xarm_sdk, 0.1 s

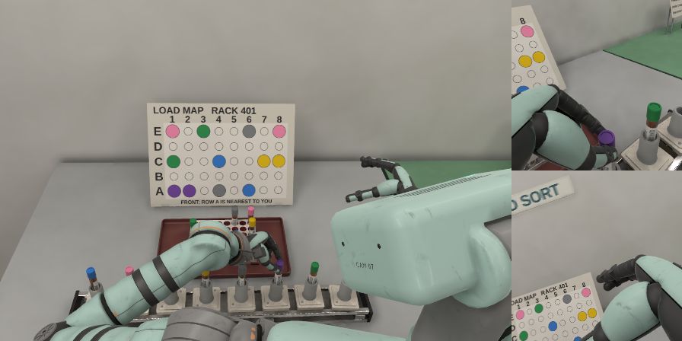R 412 46 392, 30 88 -37, 95 -26 16, 81, tips 13 -10 103, 18 89 104, 3 90 105. L 374 173 165, -2 -62 -78, -100 4 0, 4, tips 12 -27 105, 14 -50 106, 5 -37 58. Camera -219 153 883, 78 10 -62, 17 -98 5
right.set_servo_cartesian([411.5, 46.0, 391.7, 156.6, -66.5, 96.6])
right.set_gripper_position(850)
right.move_thumb(12.6, -10.3, 103.3)
right.move_index(17.8, 89.0, 104.3)
right.move_middle(3.4, 89.6, 105.3)
left.set_servo_cartesian([374.4, 173.1, 164.7, -179.9, -38.3, -92.4])
left.set_gripper_position(43)
left.move_thumb(12.2, -26.8, 104.7)
left.move_index(13.6, -50.2, 106.0)
left.move_middle(5.2, -36.9, 58.4)

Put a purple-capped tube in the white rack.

right.set_servo_cartesian([411.5, 45.9, 391.8, 156.6, -66.5, 96.6])
left.set_servo_cartesian([373.9, 173.1, 193.1, -179.9, -38.2, -92.4])
left.set_gripper_position(0)
left.move_thumb(13.5, -37.0, 102.1)
left.move_index(14.9, -39.6, 103.1)
left.move_middle(5.2, -36.9, 55.4)
